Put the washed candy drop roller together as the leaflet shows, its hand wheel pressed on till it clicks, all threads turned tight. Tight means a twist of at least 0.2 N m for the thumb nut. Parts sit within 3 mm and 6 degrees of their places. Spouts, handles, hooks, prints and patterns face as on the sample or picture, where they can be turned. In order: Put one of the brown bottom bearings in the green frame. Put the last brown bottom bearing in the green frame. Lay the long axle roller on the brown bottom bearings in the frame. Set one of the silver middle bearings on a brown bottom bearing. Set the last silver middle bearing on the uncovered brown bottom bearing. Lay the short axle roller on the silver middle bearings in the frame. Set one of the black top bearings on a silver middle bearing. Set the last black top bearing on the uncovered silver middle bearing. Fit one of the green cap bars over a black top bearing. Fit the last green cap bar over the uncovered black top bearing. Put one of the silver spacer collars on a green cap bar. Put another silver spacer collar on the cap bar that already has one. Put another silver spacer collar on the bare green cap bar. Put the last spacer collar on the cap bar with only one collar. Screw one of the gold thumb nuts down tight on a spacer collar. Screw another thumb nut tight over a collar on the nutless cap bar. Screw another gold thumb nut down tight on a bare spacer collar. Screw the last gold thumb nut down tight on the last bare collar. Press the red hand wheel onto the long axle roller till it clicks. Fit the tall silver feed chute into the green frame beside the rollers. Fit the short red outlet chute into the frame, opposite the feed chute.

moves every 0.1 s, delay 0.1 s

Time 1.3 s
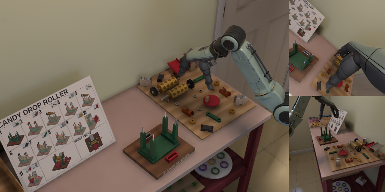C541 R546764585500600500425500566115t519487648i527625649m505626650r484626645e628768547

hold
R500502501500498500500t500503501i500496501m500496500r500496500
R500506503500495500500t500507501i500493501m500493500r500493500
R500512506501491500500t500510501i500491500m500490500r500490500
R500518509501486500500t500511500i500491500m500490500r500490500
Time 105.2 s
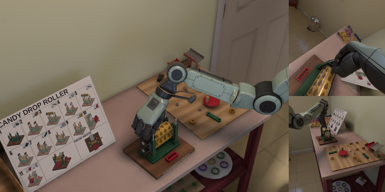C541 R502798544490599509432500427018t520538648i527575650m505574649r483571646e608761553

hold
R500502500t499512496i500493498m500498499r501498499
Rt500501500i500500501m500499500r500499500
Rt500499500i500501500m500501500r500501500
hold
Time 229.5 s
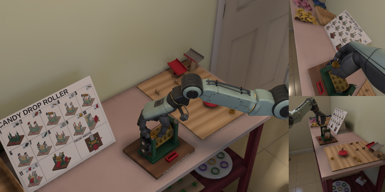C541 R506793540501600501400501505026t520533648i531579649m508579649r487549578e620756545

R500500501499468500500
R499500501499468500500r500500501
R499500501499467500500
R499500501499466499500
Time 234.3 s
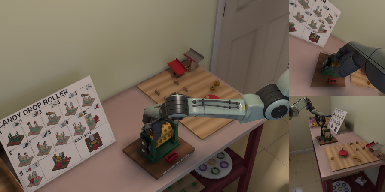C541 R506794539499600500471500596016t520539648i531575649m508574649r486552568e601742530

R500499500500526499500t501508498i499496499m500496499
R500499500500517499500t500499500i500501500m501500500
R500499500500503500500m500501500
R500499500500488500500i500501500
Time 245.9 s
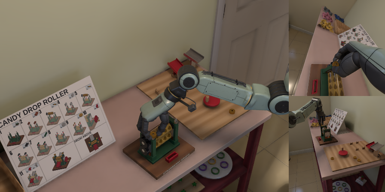C541 R506794540500600500400500495016t520539648i531575650m508574650r487552567e620756546

R501500500501531500500
R501499500501531500500t503522492m499489495
R501499500500533499500
R501500500500534499500
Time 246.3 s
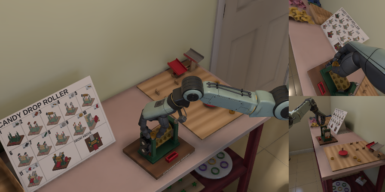C541 R506794540499600500407499537016t520539648i532575650m508574650r487552567e619756540

R500499500501535500500
R501499500501535500500t503524491i497486495m500488495
R501499500500535499500
R500499500500536499500t503525491i497485495
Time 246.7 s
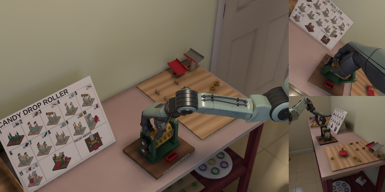C541 R506794540499600500439499579016t520539648i532574650m508574649r487552567e610750534

R500499500500535500500
R500499500500534500500
R500499500500530499500t502514496i498492498m500493498
R500499500500523499500t500501500i500499500m500499500
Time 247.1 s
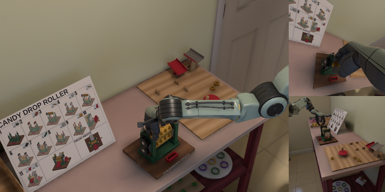C541 R506794540499600500488500599016t520538648i531574650m508574649r487552567e596737528

R501499500500511500500t500499500i500501500m500501500
R501499500500496500500
R501499500500483500500t500500499i500501499m500501499
R501500500500473500500
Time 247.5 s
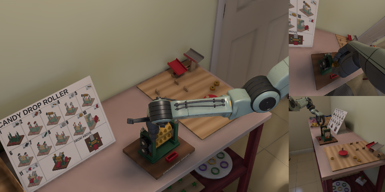C541 R506794540500600501496499600021t520536648i532576650m508576650r487552567e597738529

R501500501500467500500t500498500i500502500m500503500
R501500501499465500500i500502500
R501500501499464500500m500502500
R501500500500464500500i499501500r500498504
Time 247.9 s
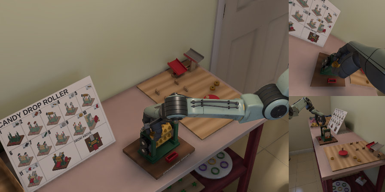C541 R506794540501600500448500585025t520534648i532578650m508578650r487552567e611750534

R500500501500464501500r500497507
R500500501500465501500t500499500r500497508
R500500501500466500500r500499506
R500500501499468500500r500500505
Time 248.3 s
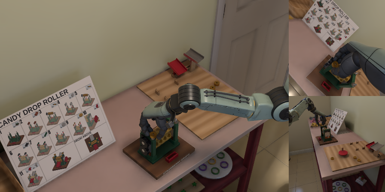C541 R507794540500600501411500545026t520534648i531579650m508579649r487549575e619756540

R500501501499468500500r500500503
R500501500499468500500
R500500500499469500500
R500500501499469500500
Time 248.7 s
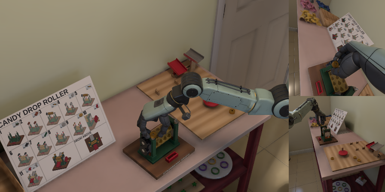C541 R507794540500600501400500497026t519533648i531579650m508579649r487549579e620756546

R500500501499468500500r500500501
R499500501499467499500
R499500501499466499500
R499500501499466500500
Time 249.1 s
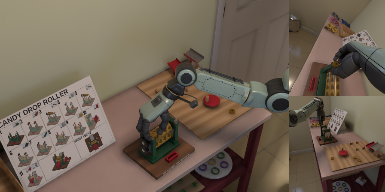C541 R506794541500600501414500449026t519533648i531579650m508579649r487549580e613752552

R499500501499465500500
R500500500500465499500
R500500500500466499500
R499499500500468499500
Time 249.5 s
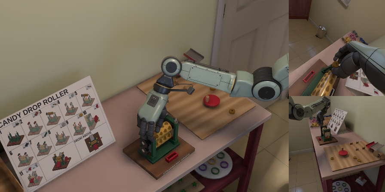C541 R506794541499600501452500412026t519533648i531579650m508579649r487549580e599741556

R499499500500472499500
R500499500500477499500
R500499500500479500500
R500499500500481500500t500503500i500496500m500497500
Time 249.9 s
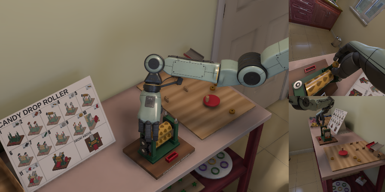C541 R506794541500600501491500400026t519533648i531579650m508579649r487549580e587727558

R500500500500484499500m500496500
R500500500500489500500t500503500i500495500m500496500
R500499501500495500500t500503500i499500500m500502500
Rt500505499i499496499m500498499
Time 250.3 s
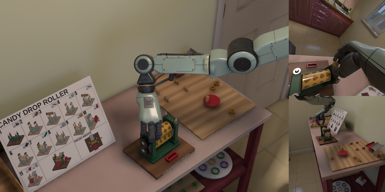C541 R506794540500600500513500401021t520536648i531576650m508576650r487549580e579716558

Rt502520494i498489497m499490496r500500497
Rt504532487i498482494m499482493r500500496
R500500500500504500500
R500500500500510500500t503531488i497482494r500500497
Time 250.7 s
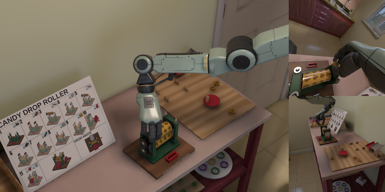C541 R506794541500600500512500401016t520539648i531575650m507575649r487549577e580718558

R500500500500514500500t502525491i497485495m500487495r500500497
R501500500500518500500t502524491i497486495r500500497
R501500500500521500500r500500497
R500500500500523500500t502521493i498488496m500489496r500501497
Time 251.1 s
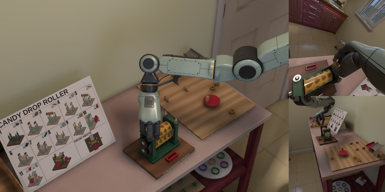C541 R506794541500600500483500401016t520539648i531574650m508575649r487549573e590732558

R500500500500527501500t502523492m500488495r500501497
R501500500500530501500t502520493i498489496m500489496r500501497
R501500500500533500500t502522492i497488496m499488495r500501497
R501501500500535500500t503525491i497487495m499487494
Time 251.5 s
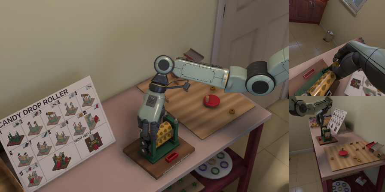C541 R506794540500600500447500415016t519539648i532574650m508575650r487550569e604745555

R501500500500535500500t503526490i497486495m499486494r500502499
R500500500500535500500t503528490i497485495m500485494
R500500500501534500500t504528489
R501500500501533500500
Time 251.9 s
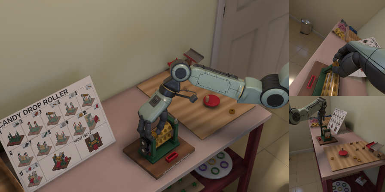C541 R506794540500600500411500455016t519539648i532574650m507575649r487552568e616754550

R500500500500533500500t503526490m500486494
R500500500500532500500
R501500500501531500500t502524491i497486495m500487494
R500500500501531500500t502523492m499487495
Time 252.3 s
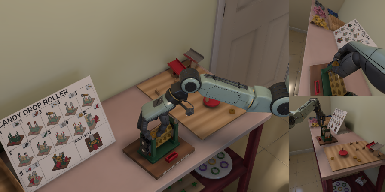C541 R506794540500600500400500503016t520539648i532574650m508575649r487552568e621757544

R500500500500531500500i497487495
R501500500500533500500m500488495
R500500500500534500500t502522492m500488495
R500500500501535500500
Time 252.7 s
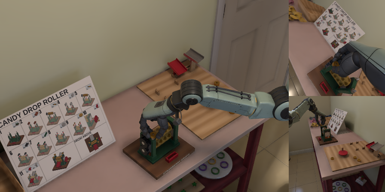C541 R506794540500600500414500551016t520539648i532574650m508575649r487552568e617755538

R500500500501535499500t503524492
R500500500500536499500t503525490i496486495m500487494
R500500500500536500500
R500500501500535500500
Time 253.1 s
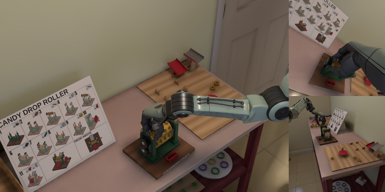C541 R506794539500600500454500589016t520539648i531574650m508574649r487552568e606746532

R501500500500533500500t503527490i497485495
R501499500500528499500t501514496i499493498m500494498
R501499500500521499500t500500501i500499500m500500501
R501500500500509500500t500499500i500501500m500501500
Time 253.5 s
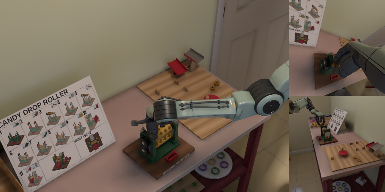C541 R506794539500600500498500600017t520538648i532574650m508575649r487552568e594734528

R501500500500494500500
R501500500499480500500t500500499i499501499m500501499
R501500500499471500500t500499500m500502500
R501500501500466500500i500501500m500502500
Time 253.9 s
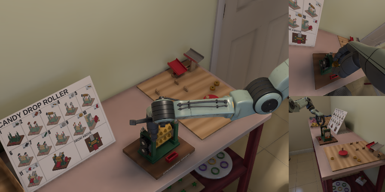C541 R506794540500600500483500599021t520536648i531577650m508576649r487552568e601742530

R500500501500465500500m500502500
R500500500500464501500m500501500
R501500500500464501500
R501500501500464501500t500499500r500499503
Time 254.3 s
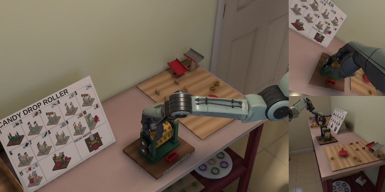C541 R506794540501600500434500575024t520535648i532578650m508578649r487552568e614752536

R500499501499465501500
R500500501499467500500r500499502
R500500501499468500500
R500500501499468500500
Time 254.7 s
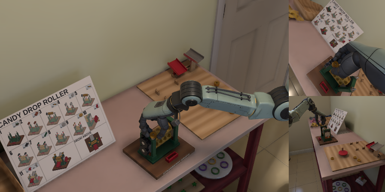C541 R507794540501600501405500531025t520534648i532578650m508578649r487551570e620756542

R500500501499468501500i499500499
R500500501499469501500
R500500501499469500500
R499500501499468499500i500499500
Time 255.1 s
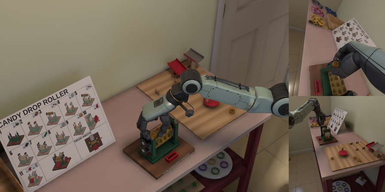C541 R507794540500600501401500483025t520534648i531579649m508578649r487551570e619756548

R499500500499467499500
R499500500499466500500
R500500501500465500500
R500499501500465499500
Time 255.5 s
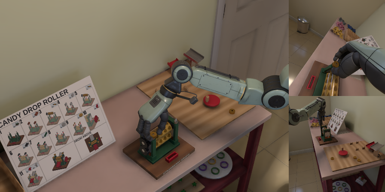C541 R506794540499600501423500436025t520534648i531578649m508578649r487551570e609750553

R499499501499465499500r500499501
R499499501499466499500
R499499500500469499500r500500501
R500499500500474500500
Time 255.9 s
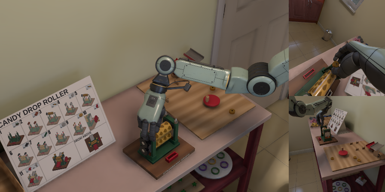C541 R506794541500600500466500406025t520534648i531578649m508578649r487550571e595736557

R500499500500478500500
R500499500500480500500t499499500i500501500r500498508
R500499500500482500500t499503500i500497500m500496500
R499500500500485499500
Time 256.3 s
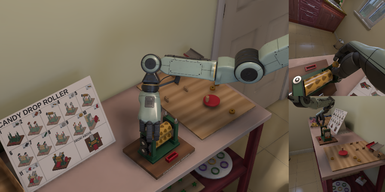C541 R506794541499600500500500400025t520534648i531579649m508578649r487549576e584723558

R499500500500489499500m500501500r500500502
Rt500499500i500501500m500501500
Rt501513496i499494498m500493497r500500499
Rt503527491i498487496m499486495r500500496
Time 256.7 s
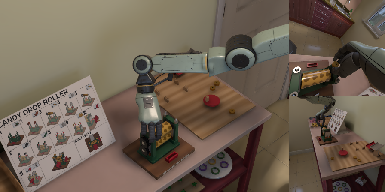C541 R506794540500600500513500401022t519536648i531577650m508578649r487548579e579715558

Rt503527491i498487496
R500499500500503500500t504526491i498487496m499487495r500500496
R501499500500509500500t504527490i497486496m500487495r500500497
R502500500500513500500m500487495r500500497
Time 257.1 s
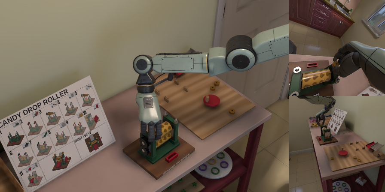C541 R505794541500600500509500400016t519539648i531575649m507574649r487548575e582720558

R502500500500517501500t504528489i497485495r500501497
R502500500500521500500t504531487i497483494m500485494r500501497
R502500500500522500500t505534485i497482493m500484492r500501497
R502500499500526500500t505532487m500484493r500501497
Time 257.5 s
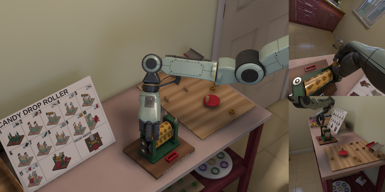C541 R506794541500600500481500402016t519540648i531575650m507574649r487549571e593734558

R502500499500531500500t505531487i497483494m500485493
R502500499500533500500t504530488m500486494r500501498
R502500499500535500500t504529489i498485495r499502499
R501500499500536500500t504527489m500487494
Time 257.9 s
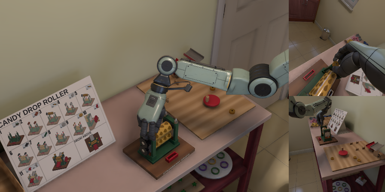C541 R506794541500600500439500421016t519540648i531575650m507574649r487551568e607748554

R501500499500535501500t504526490i497486495
R501500499501534501500t504525491m500488495
R501500499501534500500
R501500499500534500500
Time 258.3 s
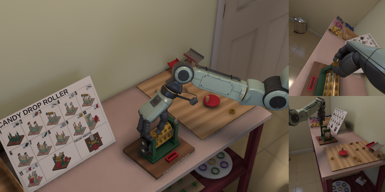C541 R506794540500600500407500464016t519540648i531576650m507574649r486552568e618755549

R501500499500532500500
R501500499501531500500
R500500499501532500500t503527490i498484495
R500500499501532500500
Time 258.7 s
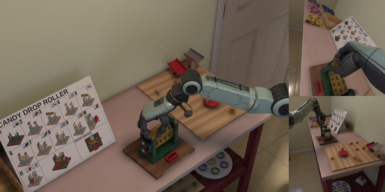C541 R506794540500600500402500519016t519540648i531576650m507574649r486552568e621757543

R500500499501532500500
R500500499500532500500
R500500499500534500500
R499500499501535499500t503525491i497486495
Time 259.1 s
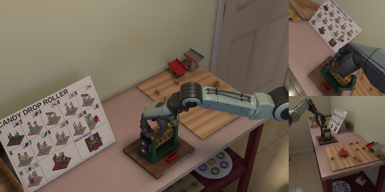C541 R507794540499600499419500559016t519540648i532575650m508574649r486552568e617754537

R499500499501536499500
R499500500500536500500t503524491m500489495
R499500500500535500500
R499499500500535499500
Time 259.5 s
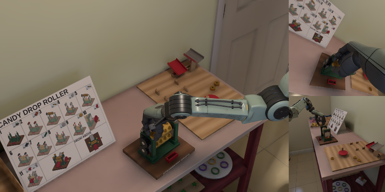C541 R506794539499600500462500593016t519539648i532575649m508574649r486552568e604745531

R500499500500531499500t502514496i498493498m500494498
R500499500500524499500t500501500i500499500m500499500
R500499501500512499500t500499500i500501500m500501500
R501499501500497500500
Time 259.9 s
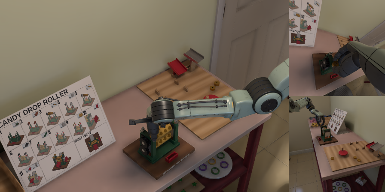C541 R506794539500600500503500600019t518537648i532576650m508575650r486552568e593734528

R501500500500483500500t501500500i500501500
R501500500500472500500i500501500m500501500
R501500500500467500500t500498500i500502500m500503500
R501500501500465500500t500498499i500502499
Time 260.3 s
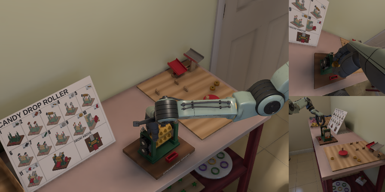C541 R506794539500600500473500596021t519536648i532578650m508576649r486552568e604745531

R500500501500464501500i500501500
R501500500499464501500t500499500r500499502
R501500501499465500500i499500500r501497507
R500500501500466500500t501499501i499500500r501497508
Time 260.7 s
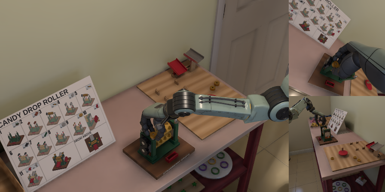C541 R507794540500600500426500568025t519534648i532579650m508579649r486551569e616754537

R500501501500467501500r500498508
R500501501499468501500
R500500501499468500500r500500503
R500500500499469500500
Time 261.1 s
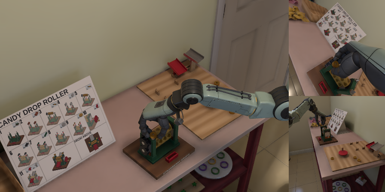C541 R506794540500600501403500523026t519534649i531579650m508579649r486549578e621757543

R500500500499469500500
R500501501499468500500r500500501
R500500501499468500500m500501500
R500500501499467499500
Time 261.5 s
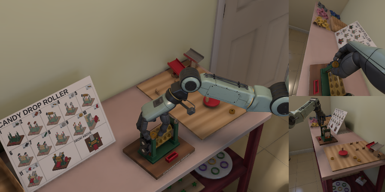C541 R507794540499600501403500474026t519533649i531579650m508579649r487549579e618755549

R499500501500466499500
R499500501500466500500
R499500500499465500500
R499500500499465499500
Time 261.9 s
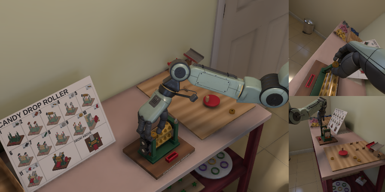C541 R506794541499600501429500429027t519533649i531579650m508580649r487549580e607748554

R499499501500466499500
R500499501500467499500
R500499500500472499500
R500499499500477499500
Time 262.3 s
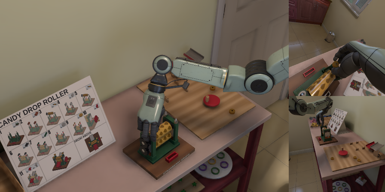C541 R506794541499600500474500404027t519533649i531579650m508580649r486549580e593734557

R500500500500479500500
R499499500500481500500t500503500i500497500m500497500
R499499500500484499500t500505500i500496500m500496500
R500499500500488500500i500495500m500496500
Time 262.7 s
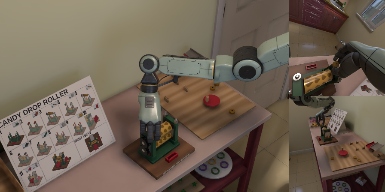C541 R506794541500600500505500400024t520535649i531578650m508578649r486549580e581719558

R501500500500494500500t500504500i499498500m500499500
Rt501511497i499495498m500496498r500500499
Rt503526491i498488496m500489495r500500496
Rt505539483i497481493m499482492
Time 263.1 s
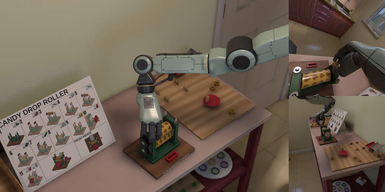C541 R506794541500600500513500401018t519538649i531575650m508576649r487549579e579716558

R500500500500502500500t505538483m499482492r500500496
R500500500500508500500t505538483i497481493m499481492r500500497
R501500499500514500500r500500497
R501500499500519500500t506537483r500501497
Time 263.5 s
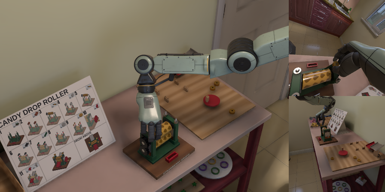C541 R506794541500600500505500400015t518540648i532575649m507574649r487549574e584723558

R501500499500521500500
R501500499500523500500i496481493r500501497
R501500499500526500500
R501500499500530501500t508537483r500501497
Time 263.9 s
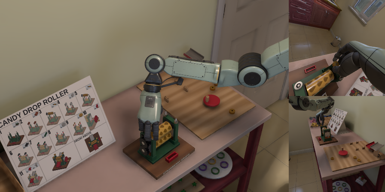C541 R506794541500600500471500404014t517540648i532574649m506574649r486550570e596738557

R501500499500532501500
R501500499500532500500
R500500499500532500500
R500500499500533500500
